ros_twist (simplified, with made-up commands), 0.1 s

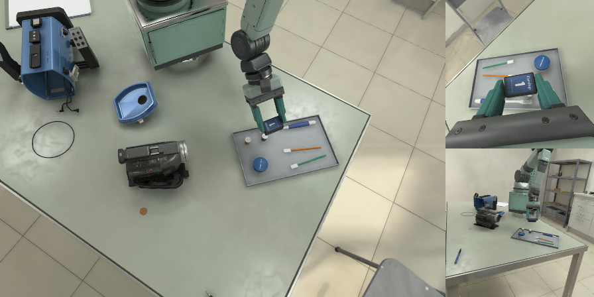R 436 107 117, 70 4 -71, -6 -99 -12, 55. Camera 694 -195 811, -32 19 -93, 43 90 4

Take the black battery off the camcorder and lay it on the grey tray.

twist: {linear: {x: -0.001, y: 0.138, z: -0.054}, angular: {x: -0.28, y: -0.01, z: 0.16}}
gripper: {position: 0.045}
